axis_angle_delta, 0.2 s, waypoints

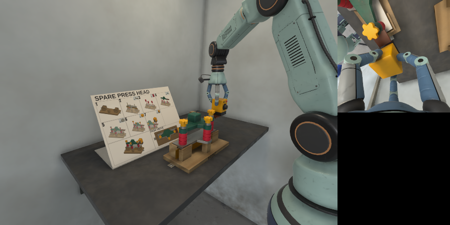R 303 -335 203, -4 1 -100, 24 -97 -2, 43, tips 0 -36 145, 13 8 145, -32 18 146. Base. Camera 140 510 391, 44 -85 -29, -89 -46 1

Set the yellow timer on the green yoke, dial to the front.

position: 0.0 0.0 -0.2; rotation: 0.67 0.74 -0.09 0.1; gripper: 2.7; thumb: -0.1 2.3 -0.8; index: -0.7 -0.6 -0.4; middle: 2.7 -2.1 -1.5
base: 0.0 0.0 0.0
